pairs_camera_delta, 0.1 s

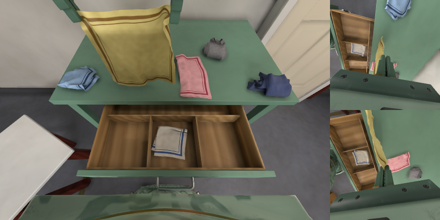R 21 -203 270, -9 34 94, 0 -94 34, 2. L -194 -207 269, 15 34 93, 0 -94 34, 2. Base. Head 0 60. Camera 1186, 0 -50 -87

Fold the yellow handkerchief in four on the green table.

R: position x=-1 y=+8 z=-2 rotation rx=-1.0 ry=+0.9 rz=-0.5 grip=-2 | L: position x=-4 y=+9 z=-1 rotation rx=-1.0 ry=-0.4 rz=+0.2 grip=-2
